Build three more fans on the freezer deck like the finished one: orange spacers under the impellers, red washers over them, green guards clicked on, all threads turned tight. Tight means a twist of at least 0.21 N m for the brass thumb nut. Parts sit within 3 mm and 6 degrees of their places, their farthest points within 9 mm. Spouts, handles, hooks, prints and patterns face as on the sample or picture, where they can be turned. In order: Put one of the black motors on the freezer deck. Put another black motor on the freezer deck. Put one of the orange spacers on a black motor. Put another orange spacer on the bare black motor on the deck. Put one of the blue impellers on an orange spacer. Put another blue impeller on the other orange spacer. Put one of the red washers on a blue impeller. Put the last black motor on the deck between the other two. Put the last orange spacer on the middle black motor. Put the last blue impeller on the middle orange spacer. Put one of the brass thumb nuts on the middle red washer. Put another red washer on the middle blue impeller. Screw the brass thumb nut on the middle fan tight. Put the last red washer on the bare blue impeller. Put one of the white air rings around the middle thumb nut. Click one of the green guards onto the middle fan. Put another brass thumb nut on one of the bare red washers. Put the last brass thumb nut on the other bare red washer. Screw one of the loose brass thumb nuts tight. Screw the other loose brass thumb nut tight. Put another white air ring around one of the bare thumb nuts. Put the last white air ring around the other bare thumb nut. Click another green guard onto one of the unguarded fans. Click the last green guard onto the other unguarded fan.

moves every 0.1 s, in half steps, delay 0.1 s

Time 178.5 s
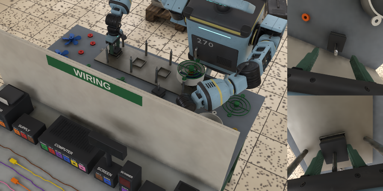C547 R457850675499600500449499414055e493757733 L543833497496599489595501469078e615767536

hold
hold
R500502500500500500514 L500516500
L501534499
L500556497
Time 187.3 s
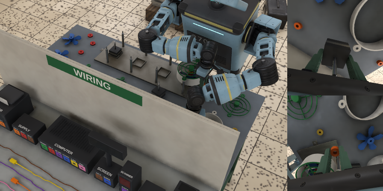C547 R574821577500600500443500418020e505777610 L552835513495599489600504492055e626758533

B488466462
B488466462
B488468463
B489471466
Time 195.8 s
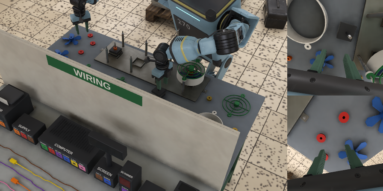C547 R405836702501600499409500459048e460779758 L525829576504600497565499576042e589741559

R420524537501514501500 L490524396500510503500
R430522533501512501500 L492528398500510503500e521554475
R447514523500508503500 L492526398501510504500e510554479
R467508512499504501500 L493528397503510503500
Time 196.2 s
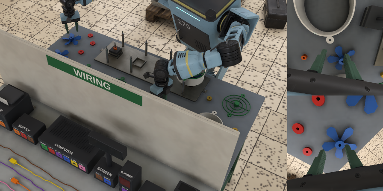C547 R389841710501600499405500468048e457781749 L523835553503600498571499570042e593751553

R486502505 L490526396501510504500
R496502501501502501500 L491530401500510503500
L493528408500510503500
L492526419500510503500
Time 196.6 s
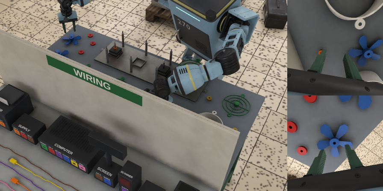C547 R386842711500600499405500470048e455782745 L522841530501600499576500565042e592761551

L493520440
L495512466499504501500
L498504486
L499500496
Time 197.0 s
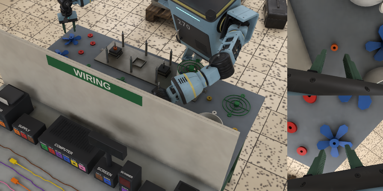C547 R386842711500600499405499470048e455782745 L521844519500600500579501561042e588768552

L499500499500500500500
L499500501
R500502500 L499502501
R501510501 L500510500
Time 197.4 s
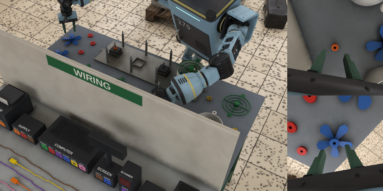C547 R386842711500600499405499470048e455782745 L521844519500600500579500561042e587769552

R503522500 L500524500
R501536499 L500540500
R501546499 L500548500
R501544499 L500546500
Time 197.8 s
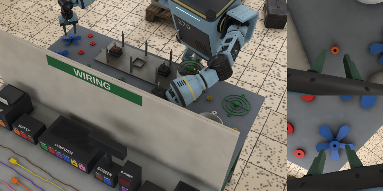C547 R386848711500600499405500470048e456784745 L521851519500600499579500561042e586772553

R500534500 L499536499
R500522500 L500524500
R500514500 L500516503
R500506500
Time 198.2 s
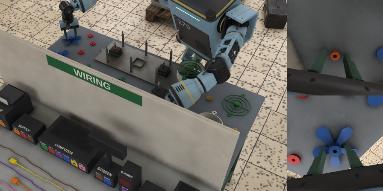C547 R386855711500600499405500470048e456787744 L521858519500600499579500561042e585777553

L500502500
hold
R500500500500500500477 L500500500500500500475
hold
L500500500
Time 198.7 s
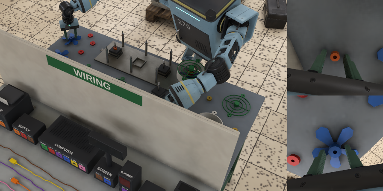C547 R386855711500600499405500470047e456787743 L521858519500600499579501561035e585777554

hold
hold
L500500500500500500496
R500494500 L500494500
R501482499 L500480503
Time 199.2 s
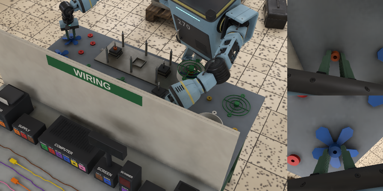C547 R386855711500600499405500470029e456787743 L521858519500600499579501561021e585777554

R513466493 L501462516e511464495
R533450485500504500500 L503448541
R552442476499506501500 L507444568501500499500
R570446467499508501500 L510448589
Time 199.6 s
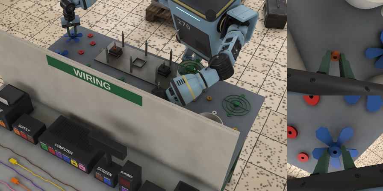C547 R391846709499600499404499472029e457784748 L521849525500600499579501561021e588770552

R582452461500508500500 L509454599503500497500
R586456460500508500500 L508458602
R586458457500510500500 L508460605
R588458456500510500500 L508460605501500499500e501452510
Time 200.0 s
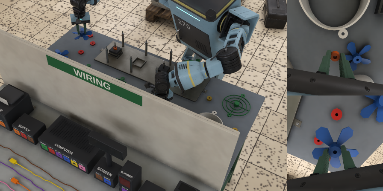C547 R408836700497600499403497478029e460780758 L523840547501600500579499561021e594759551

R588460456500510500500 L508460605503500497500e495456513
R586462457500510500500 L508462605503500497500
R586460457500510500500 L508464605
R588462456500510500500e495488491 L508468605503500497500
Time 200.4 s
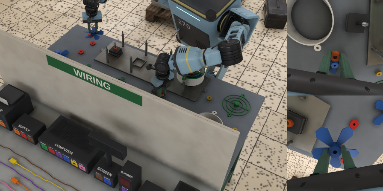C547 R427827691496600499401496485029e462778761 L525831570502600501579498562021e594750553

R588462456499508501500 L508470608
R588462456499508501500e493494493 L508472608e468466527
R583464460500510500500e485494470 L508474608501500499500e464466532
R575468462500508500500e483492464 L507478609503500497500e457470533
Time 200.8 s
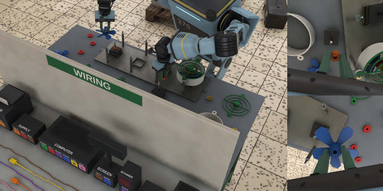C547 R446818681494600498401494492029e460776758 L527825593503600502579497562021e589743558

R560478471500506500500 L510488609
R539480480 L507488609501500499500
R521492491501502499500 L510502606
R507496496 L509510599
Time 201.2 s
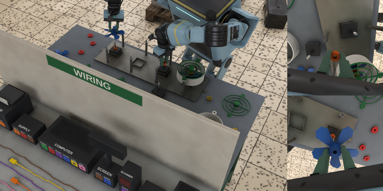C547 R458814676494600499400494496029e457775752 L528822617505600503579495562021e579737567

L505514578501500499500
L504514551e467498532
L502508526
hold
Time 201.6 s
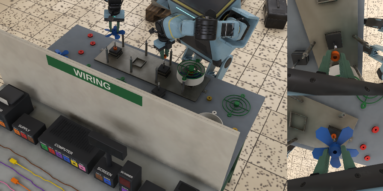C547 R458814675494600500400494496029e457775751 L529825632505600503579494562021e568736575

hold
L500500500
hold
R501512501 L499508501
R501534501499502501500 L499522501
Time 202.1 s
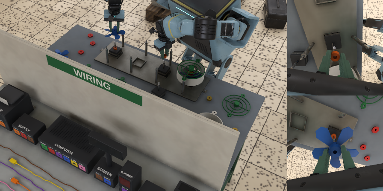C547 R458814675494600499400494496029e457775751 L530825633505600504579494562021e568736576

R500548503 L499530501
R499550501 L499528501501500501500
R500544500 L497524500
R501534499 L499522499
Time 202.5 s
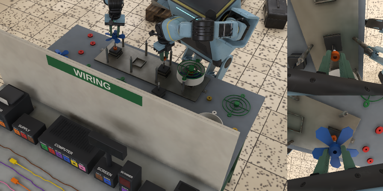C547 R458823676494600499400494497029e457778752 L529831633505600504579494562021e565739576

R501528499 L499522499
R501524501 L499522499
R501522501 L500526500497500503500
R500520500 L500534500494500508500
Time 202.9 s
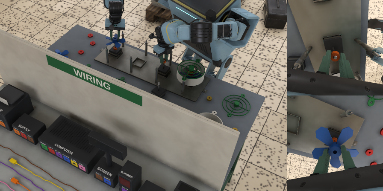C547 R458829676494600499400494497029e458780753 L529835633505600504579494562021e564742576

R500526500500500497500 L501540501494500508500e480504519
R500536500500500492500 L501540501496500507500e480506519
R499538499500500489500 L501532501
R497530500 L500522500
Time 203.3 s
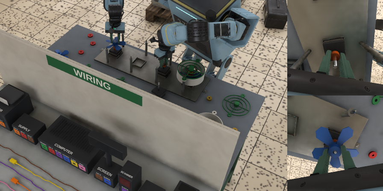C547 R458835676496600499400496497029e458782753 L529844633500600500579500562021e560743580

R499516499 L500510500
L500504500
R500502500
hold
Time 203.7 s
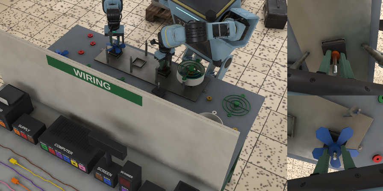C547 R458840675499600499400499497029e458783753 L529847633499600500579501562021e559744580

hold
R500504500500500500511 L500502500499500499513
hold
R500502500 L500502500500500500500
R500498500
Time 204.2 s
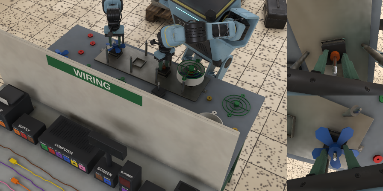C547 R458840675499600499400499497040e458783753 L529847633500600499579501562034e559745581

R500492500 L500492500
R500482500 L500482500
R499466501 L500462500
R497448506e500476503 L500438500
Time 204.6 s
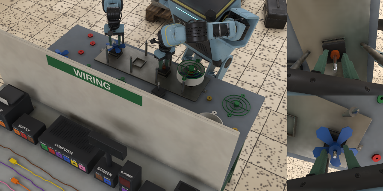C547 R458837675499600499400499497040e458783753 L529844633500600499579501562034e559744580

R482444519500500500514 L500428492500500500514
R464458540 L503436480
R446482556 L508454456500502500500
R436502569 L512472428500504500500
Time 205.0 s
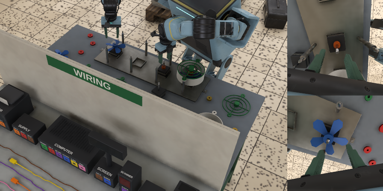C547 R453827682499600499400499497054e460778757 L530830630499600500579501561048e566736577

R431516573 L515488406500506500500e571500444
R430522574 L518502397500506500500e572508445
R433528575 L518510397499506499500e568516450
R433532572 L517516399499506499500e568522452
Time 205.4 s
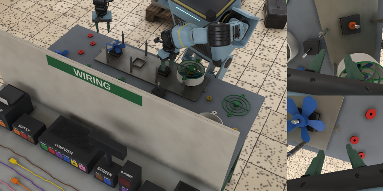C547 R438831698499600499400499497054e466777769 L533828610499600500581501558048e581736565

R433536572 L517520399500504500500e566522459
R433538572 L517522399500504500500
R437534568 L516522400500506500500e562538464
R445536561 L518526400499506499500e560552462
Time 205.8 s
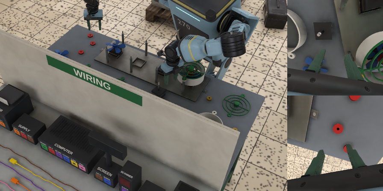C547 R423839714499600499400499497054e470776774 L537832587499600500584501555048e596741556

R456528547 L518528400497504500500e556548469
R472518532e501504501 L516528400499504501500e554552476
R484508518e499498499 L517526404500506500500e547548480
L515522414
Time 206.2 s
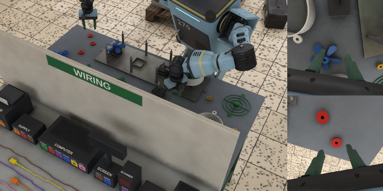C547 R415844723499600499400499497054e471777775 L541838565499600500586500552048e609753549

L513524432499504499500
L507516455
L502506476
hold
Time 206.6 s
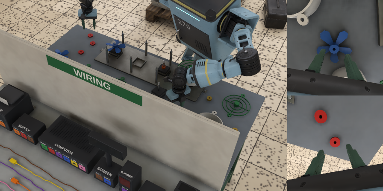C547 R414844723499600499400499497054e471776775 L544842552500600500587500549048e614758547

L501500499
hold
hold
R500512500 L499510501
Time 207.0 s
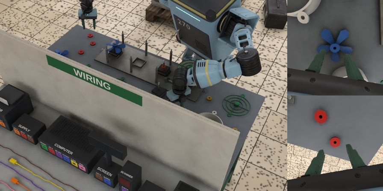C547 R414844723499600499400499497054e471776775 L544842552500600500587500549048e615758547

R500526500 L499522501
R500542500 L500538500
R500550500 L499546499
R500548500 L500544500e496536496
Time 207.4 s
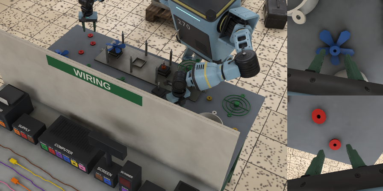C547 R414851723499600500400499497054e470777774 L544848552500600499587500549048e613760547

R500536500 L500534500
R500524500 L501524499
R500514500 L500514500
R500508500
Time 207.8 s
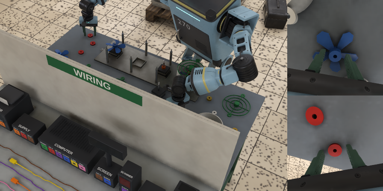C547 R414858723499600499400499497054e469779773 L544855552500600499587500549048e612766546

hold
hold
R500500500500500500474 L500500500500500500477
hold
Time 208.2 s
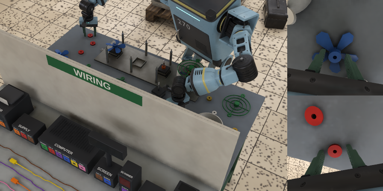C547 R414858723499600499400499497054e469779773 L544855552500600499587500549048e612766546

hold
hold
R500498500 L500498500
R501486499 L500486500
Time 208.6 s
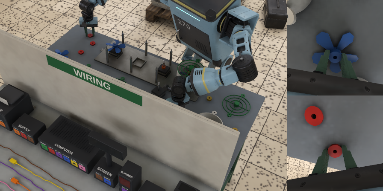C547 R414859723499600499400499497033e469779773 L544855552500600499587500549028e612767546

R506470495500500500495 L498470504
R522454479 L497444520500502500500
R536442460500500503500 L495424535500504500500
R551440443 L491414552501506499500
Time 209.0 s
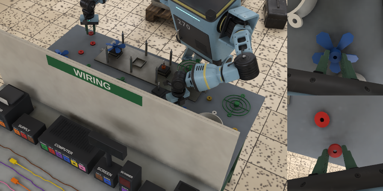C547 R417851720499600499400499497033e470778774 L543846555500600499587500549028e613764546

R563444432500500503500 L490414565501506499500e490452510
R567450425500500503500 L487416573500508497500
R569452424500500503500 L485420577500508497500
R569454424498500504500 L485428583501508499500
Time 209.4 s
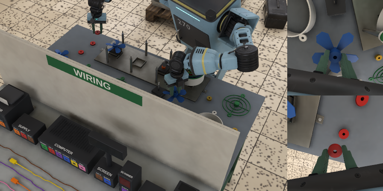C547 R431839705496600500400495497033e470777774 L541828569501600499590499544028e612754548

R570454426498500504500 L485438589501508499500
R570456426501500504500e470500454 L483454599503510497500e445460527
R567458425501500504500e466498447 L480470607503510497500
R563460430500500503500e466498438 L480482610501510499500
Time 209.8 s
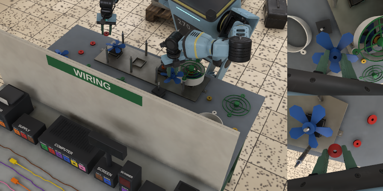C547 R446829688491600499400491497033e464777766 L537815590502600500593498538028e603745553

R558466437500500503500 L481490611501510499500
R542474454 L481494611501512499500
R526486472 L483500610503512497500
R512494486 L480502604501510499500e422486554
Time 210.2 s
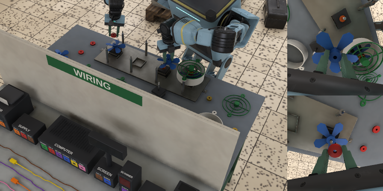C547 R457822676489599499401489497033e458777754 L533814614504600500595496530028e586740561

L483502593501508499500e432488553
L488502566501506499500e452494540
L492502541
R500500500 L498500518501502501500
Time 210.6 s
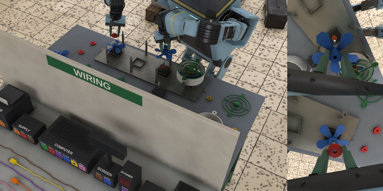C547 R458822675490599499401490497033e457777752 L529814632505600500597495525028e571738572

hold
hold
L499500499
R500502500 L499504499
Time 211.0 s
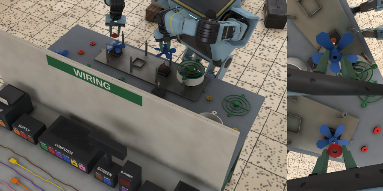C547 R458822675490599499401490497033e457777752 L529814633505600501597495524028e570737573

R500512500 L500524500
R501522501 L500544500
R501530501 L499550501
R500532500 L499546501
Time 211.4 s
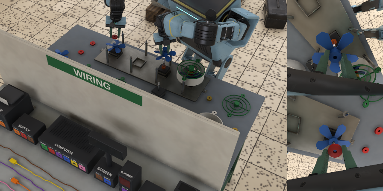C547 R458825675490599499401490497033e457778752 L529821633505600501597495524028e568740573

R499530499 L500538500
R500526500 L500530500
R501524501 L500524500
R501524501 L499524499
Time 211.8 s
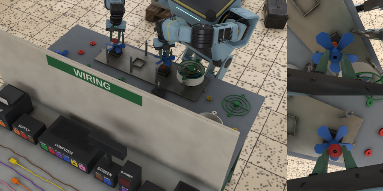C547 R458831675490599499401490497033e458780752 L529829633505600501597495524028e565745573

R500520500 L499522501
R501516499 L499522501e493504504
R500514500499500490500 L500530500500500506500
R500512500501500480500 L501538501498500510500
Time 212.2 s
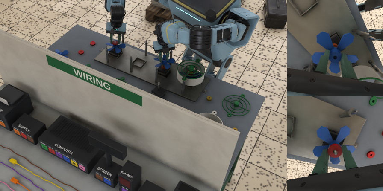C547 R458836675490600499400490497033e458782753 L529834633504600501597496524028e564747574

R497504500500500486500 L501532501
L500524500498500504500
L500514500
R500502500500500500500
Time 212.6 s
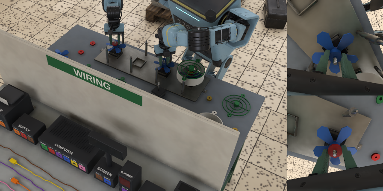C547 R458837675499600499400499497033e458782753 L529840633499600499597501524028e562749574

hold
hold
R500502500500500500513 L500502500500496500500
L500502500500492500500
hold
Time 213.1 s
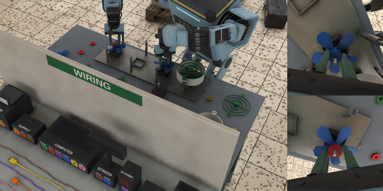C547 R458837675499600499400499497044e458782753 L529840633499600499597501526028e562749574

L500502500501498499512
hold
hold
hold
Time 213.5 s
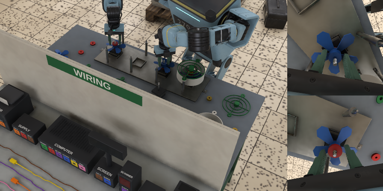C547 R458837675499600499400499497046e458783753 L529841633500600500596500527040e562750574

R500496500 L500496500
R500488500 L500486500
R501474499500500500532 L501472499
R509456489500496500500e495484489 L504452493
R521444475500492500500e488480470 L509436483500500500503
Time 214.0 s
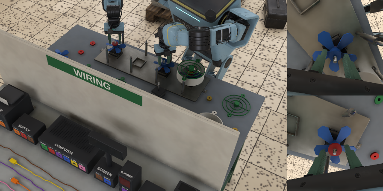C547 R458834675499600499400499497048e458782753 L529837633500600500596500527040e563748574

R537446452500486500500e480486444 L524438455
R553458431501482499500e475494416 L540454429
R560466418500478500500e479494399 L548468411
R563476415500478500500 L552480404
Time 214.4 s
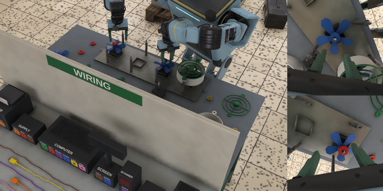C547 R466823666499600499401499487078e454779741 L534825624499600500596501527043e576741566

R563482415500478500500 L552488404e609502449
R563484415500476500500 L552494404e613508456
R565488414500476500500 L552500401499502499500e611518464
R566492416500478500500 L554506402e610528471
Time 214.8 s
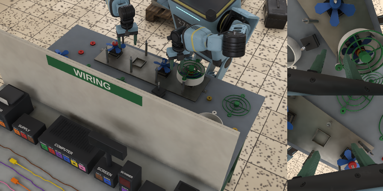C547 R480818647499600499405499470078e452777718 L546821603499600500596501527043e600742555

R565490414500478500500 L551506402e608526480
R565498417500476500500 L552510404
R565500414499476499500 L552510404
R565506414499476499500 L552514404
